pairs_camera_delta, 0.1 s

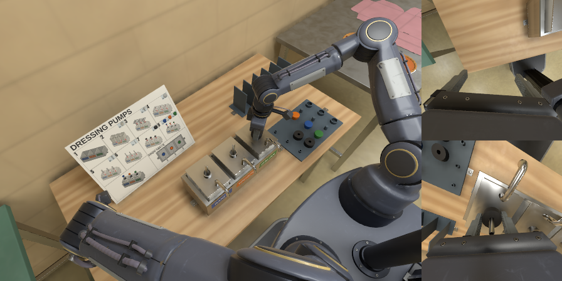R 178 -31 899, 5 55 83, -34 79 -51, 43. L -178 263 559, 5 55 83, 94 -31 15, 110. Base. Camera 906, -5 -55 -83

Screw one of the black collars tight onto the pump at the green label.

R: position x=+0 y=+1 z=+0 rotation rx=+1.0 ry=+11.9 rz=+17.9 grip=-13 | L: position x=+0 y=+0 z=+0 | base forward=+0 left=+0 turn_left=+0.0
